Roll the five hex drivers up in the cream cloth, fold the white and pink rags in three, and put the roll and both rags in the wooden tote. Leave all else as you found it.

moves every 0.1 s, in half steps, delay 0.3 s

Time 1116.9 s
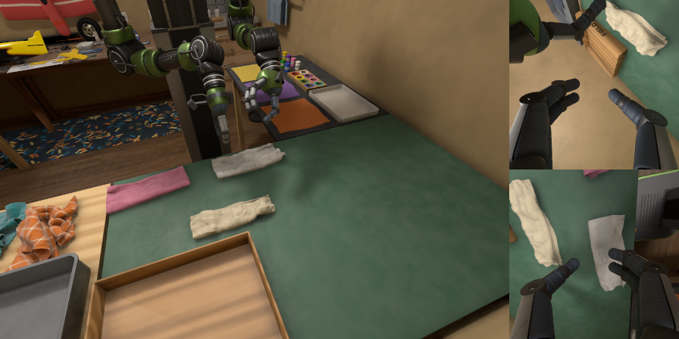C544 R471606395503600492472509596042t500470646i512529647m488529647e389565456 L499585391468536413570571503042t500530646i512471647m488471646e482559523

L495544543521562435500
L504540544519558439500
L511538542521556442500
L516534539520552443500
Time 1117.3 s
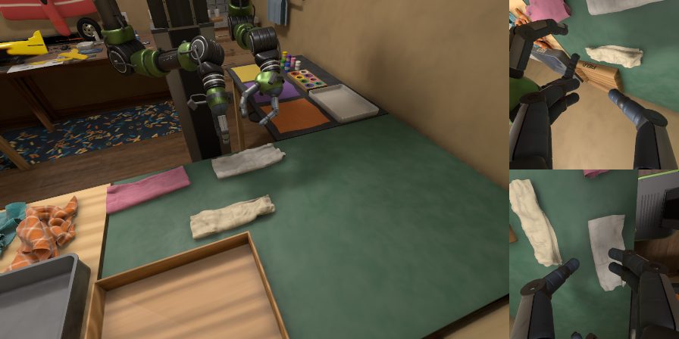C544 R471606395503600492472509596042t500470646i512529647m488529647e389565456 L496593398457560433589540479042t500530646i512471647m488471646e483559523

L521530537519550445500
L523526536519548447500
L527522533517546451500
L529518531516542455500
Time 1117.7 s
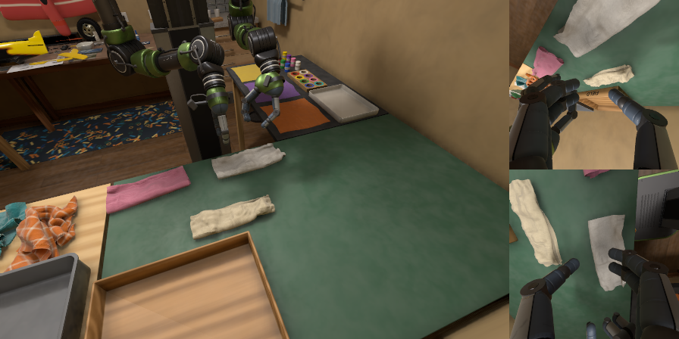C544 R471606395503600492472509596042t500470646i512529647m488529647e389565456 L498600405463580454588514454042t500530646i512471647m488471646e483559523

L531514528515538457500
L529512525514534460500
L527508520515532465500
L526506518513528469500
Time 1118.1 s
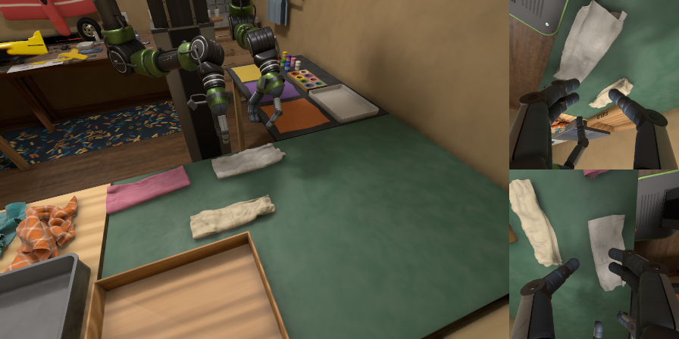C544 R471606395503600492472509596042t500470646i512529647m488529647e389565456 L503604411477593470574497433042t500530646i512471647m488471646e484559523

L523502514512526472500
L521502514509522475500
L518500510507518479500
L514500509506514483500
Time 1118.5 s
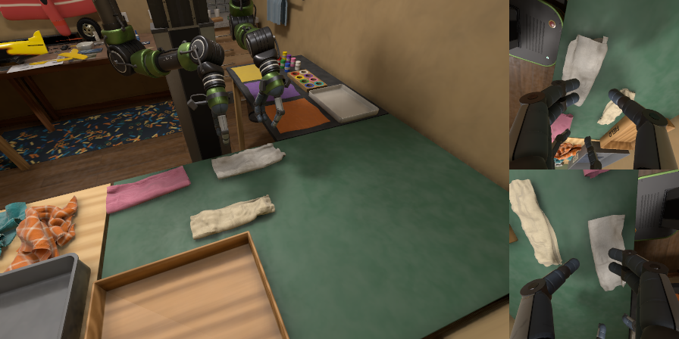C544 R471606395503600492472509596042t500470646i512529647m488529647e389565456 L508606414492598481560489421042t500530646i512471647m488471646e484559523

L510500508505510487500
L507498505503508491500
L505498504
L501498503
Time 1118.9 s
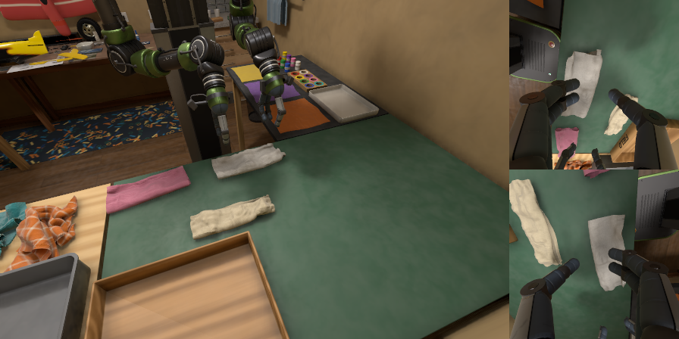C544 R471606395503600492472509596042t500470646i512529647m488529647e389565456 L511606416501599485550487414042t500530646i512471647m488471646e484559524

L499500502501500498500
hold
hold
L499498502
